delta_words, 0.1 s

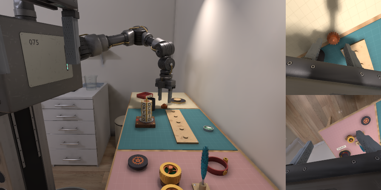R -136 14 229, 0 100 0, 25 0 97, 110. L 129 283 918, 0 100 0, 74 0 -68, 56. Base. Camera 1138, 0 27 96, 100 -1 0

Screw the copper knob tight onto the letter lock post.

R right 0 L right 3 down 23 away 2 tipaway 0 B500500500
